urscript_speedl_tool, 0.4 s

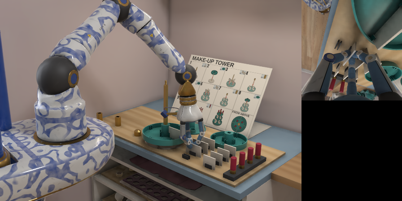R 145 577 1281, 10 99 -10, 70 0 71, 1, tips 0 -11 146, 5 4 146, -6 4 146. Camera 626, 0 31 95, 100 0 0

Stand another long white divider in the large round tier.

speedl(in_tool([-0.007, 0.003, -0.043, 0.00, 0.00, 0.00]), a=5)
rq_move(200)
set_thumb([0.000, 0.017, -0.013])
set_index([-0.021, -0.014, -0.026])
set_middle([0.020, -0.012, -0.024])
